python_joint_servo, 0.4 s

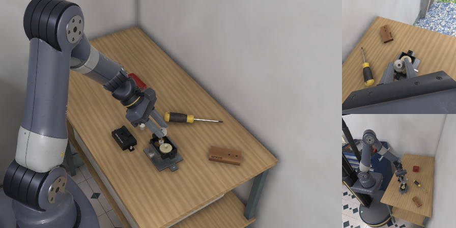R joints -27 31 109 -58 50 -57, 462 45 111, 38 -53 -76, -81 -59 1, 30. Torso joints 455. Base. Camera -57 -607 997, 46 54 -70, 78 -62 4
arm.servo_j([-0.475, 0.545, 1.900, -1.004, 0.872, -0.988])
arm.gripper.move(0.030)
torso.move(0.455)
base.move(0.000, 0.000, 0.000)

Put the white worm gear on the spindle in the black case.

arm.servo_j([-0.474, 0.559, 1.903, -1.016, 0.862, -0.969])
arm.gripper.move(0.024)
